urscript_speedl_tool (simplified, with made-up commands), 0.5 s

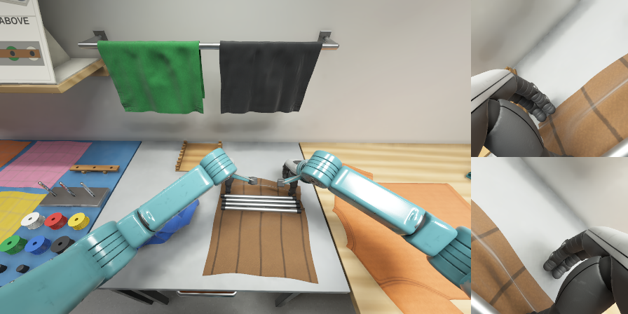R 183 512 382, 0 100 0, 1 0 100, 58, tips 15 10 124, 21 83 125, 4 83 126. L -23 513 389, 0 100 0, -1 0 -100, 58, tips 15 -10 124, 21 -83 126, 4 -84 125. Base. Head 0 45. Camera 1289, 0 71 71, 100 0 0

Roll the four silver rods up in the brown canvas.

right: speedl(in_tool([0.000, 0.001, 0.016, 0.00, 0.00, 0.00]), a=5)
right: rq_move(102)
right: set_thumb([0.000, 0.003, 0.000])
right: set_index([0.000, 0.000, 0.000])
right: set_middle([0.000, 0.000, 0.000])
left: speedl(in_tool([0.001, 0.001, 0.014, 0.00, 0.00, 0.00]), a=5)
left: rq_move(101)
left: set_thumb([0.000, 0.000, 0.000])
left: set_index([0.000, 0.000, 0.000])
left: set_middle([0.000, 0.000, 0.000])
set_base([0.000, 0.000, 0.000])
set_head([0.00, 0.00])
